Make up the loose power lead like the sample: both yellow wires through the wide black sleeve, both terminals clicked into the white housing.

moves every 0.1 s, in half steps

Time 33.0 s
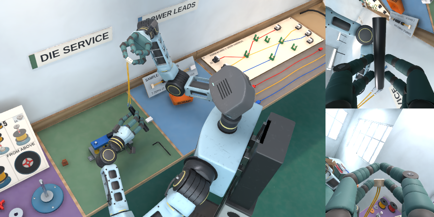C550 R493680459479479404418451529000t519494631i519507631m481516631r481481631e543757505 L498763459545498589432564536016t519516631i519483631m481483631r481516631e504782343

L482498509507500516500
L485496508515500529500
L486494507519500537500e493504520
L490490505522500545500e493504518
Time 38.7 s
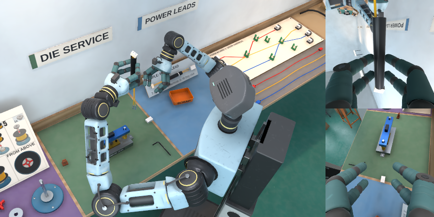C550 R515762500468581451423507563046t519469631i519531631m481531631r481469631e593765537 L493698462547500588412500547016t519516631i519483631m481483631r481516631e481754364

R505632497561520450500e475468510
R502630491560520451500e456470505
R501618490555518457500e448474500
R501602490547516464500e441474495
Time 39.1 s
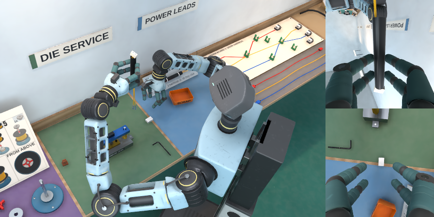C550 R515785500490598485432504573046t519469631i519531631m481531631r481469631e587759538 L493698462547500588412500547016t519516631i519483631m481483631r481516631e481754364

R502578491536512473500e450476494
R502554494524508481500e464482496
R504530495513504490500e479488497
R503512497
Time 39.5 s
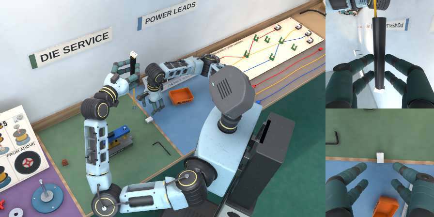C550 R516794500500600500436500577046t519469631i519531631m481531631r481469631e581756537 L493698462547500588412500547016t519516631i519483631m481483631r481516631e481754364

hold
R501498498500500500500
hold
hold
R501520498t500505500i500495500m500495500r500505500
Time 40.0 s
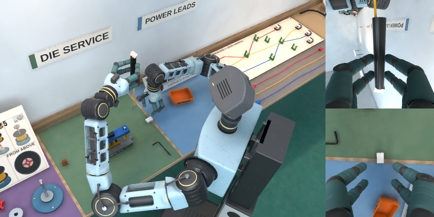C550 R516794500501600500436500577046t519469631i519531631m481531631r481469631e580756537 L493698462547500588412500547016t519516631i519483631m481483631r481516631e481754364

R500544500500498500500
R500570500t500506500i500495500m500495500r500505500
R498582499499496502500t500503499i500496499m500496499r500503499
R498580499t500505498i500492498m500492498r500508498
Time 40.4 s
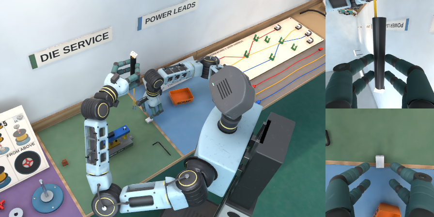C550 R515804500501600500435501576035t519475631i519526631m481526631r481474631e581759536 L493698462547500588412500547016t519516631i519483631m481483631r481516631e481754364

R501570498t500501500i500498500m500499500r500502500
R501552498
R504536498r500498501
R501518498t500499500
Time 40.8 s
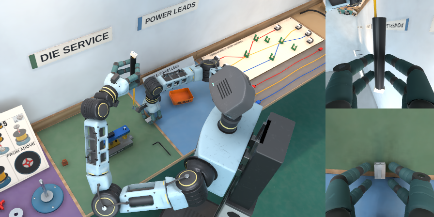C550 R515815500500600499435501576032t519476631i519524631m481524631r481476631e583763535 L493698462547500588412500547016t519516631i519483631m481483631r481516631e481754364

hold
hold
Ri500501500
hold
Rt500505500i500495500m500495500r500505500
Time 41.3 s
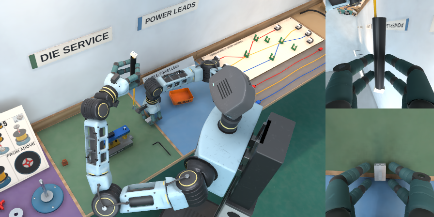C550 R515815500500600500435500576032t519475631i519524631m481524631r481476631e583763535 L493698462547500588412500547016t519516631i519483631m481483631r481516631e481754364

hold
Rt500505500r500505500
Rt500505500i500495500m500495500r500505500
Rt500505500i500495500m500495500r500505500
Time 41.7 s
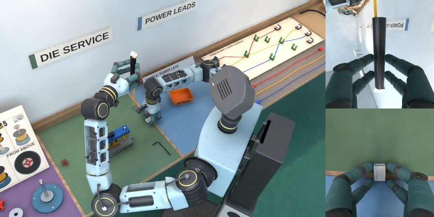C550 R515815500500600500435500576022t519481631i519519631m481520631r481481631e583763535 L493698462547500588412500547016t519516631i519483631m481483631r481516631e481754364

Rt500505500i500495500m500495500r500505500
Rt500499500i500499500m500495500r500505500
R503500500t500499500m500495500r500505500
Rm500495500r500505500
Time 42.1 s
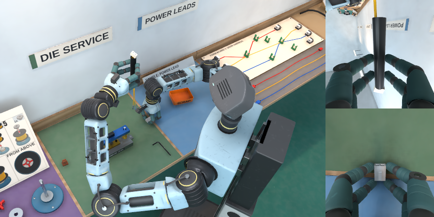C550 R515815500500600500435500576020t519482631i519519631m481514631r481487631e583763535 L493698462547500588412500547016t519516631i519483631m481483631r481516631e481754364

Rm500495500r500505500
Rm500495500r500505500
Rm500495500r500505500
Rm500495500r500505500
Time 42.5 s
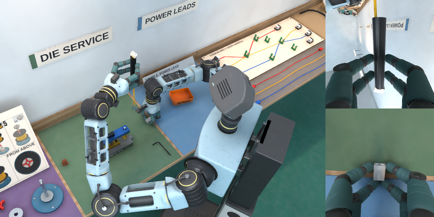C550 R515815500500600500435500576020t519482631i519518631m481510631r481492631e583763535 L493698462547500588412500547016t519516631i519483631m481483631r481516631e481754364

R501500498m500494500
Rt500503499i500496499m500496498r500503499
Rt500507497i500489496m500491495r500508495
Rt500511496i500484494m500485492r500514492
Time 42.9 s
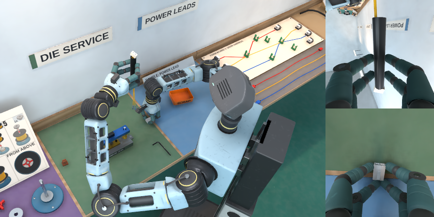C550 R515815500500600500435500576018t519483631i519517631m481508631r481495631e583763535 L493698462547500588412500547016t519516631i519483631m481483631r481516631e481754364

Rt500511496i500484493m500485492r500514492
Ri500484494
hold
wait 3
R501480498
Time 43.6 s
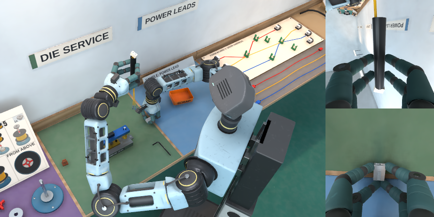C550 R515815500500600499435500576016t519484630i519516631m481507630r481496630e583763535 L493698462547500588412500547016t519516631i519483631m481483631r481516631e481754364

R500458497
R500434497497498500500
R498422493490494502500
R493420486472486508500
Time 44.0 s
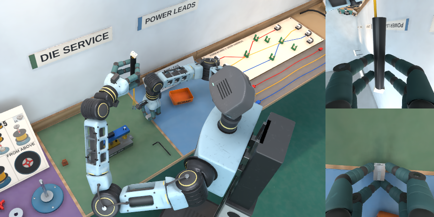C550 R515806499500600498434501575016t519484630i519516631m481507630r481496630e582760536 L493698462547500588412500547016t519516631i519483631m481483631r481516631e481754364

R488424480456476515500
R482430474441470520500e528488511
R481432470434468525500
R477436465433470529500
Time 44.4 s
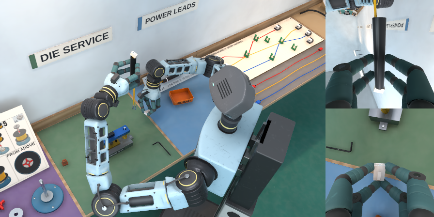C550 R512794495493594468422515561016t519484630i519516631m481507630r481496630e586758538 L493698462547500588412500547016t519516631i519483631m481483631r481516631e481754364

R476436464432474534500
R476436461432478539500
R474434460432484542500
R474434457434490546500
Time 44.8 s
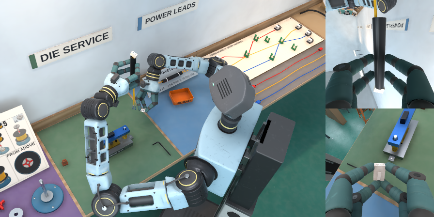C550 R507782487482572433411518542016t519484630i519516631m481507630r481496630e591761537 L493698462547500588412500547016t519516631i519483631m481483631r481516631e481754364

R472434453436496551500
R470436448436502553500
R470436446439508553500
R472440447444514550500
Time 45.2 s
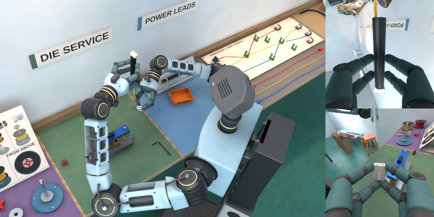C550 R502770479467535412407505537016t519484630i519516631m481507630r481496630e594770534 L493698462547500588412500547016t519516631i519483631m481483631r481516631e481754364

R475446452451516545500
R481458463462516536500e510550467
R486470473472512526500
hold
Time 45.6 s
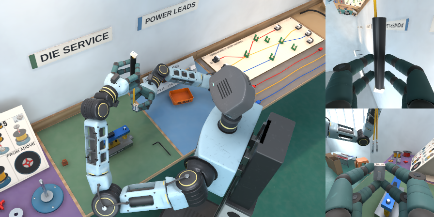C550 R498761472455504411411495545016t519484630i519516631m481507630r481496630e597778529 L493698462547500588412500547016t519516631i519483631m481483631r481516631e481754364

hold
R501498496497502503500
R501498498
hold
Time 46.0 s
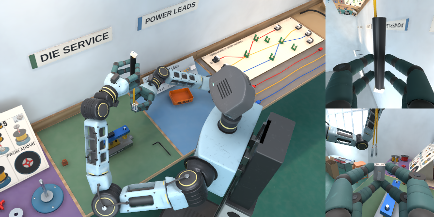C550 R497761471453500412412493547016t519484630i519516631m481507630r481496630e597780527 L493698462547500588412500547016t519516631i519483631m481483631r481516631e481754364

R501498498503500500500
R503496497511500496500
R504492495523500491500
R506488492540500484500
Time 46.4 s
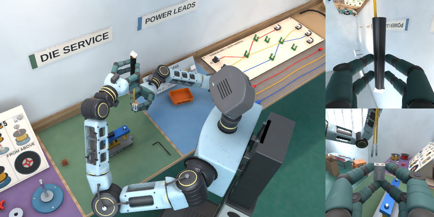C550 R497760471453506412412493546016t519484630i519516631m481507630r481496630e596778529 L493698462547500588412500547016t519516631i519483631m481483631r481516631e481754364

R508484491552500479500
R508482491559502477500
R508482491563502475500
R506482492565502476500
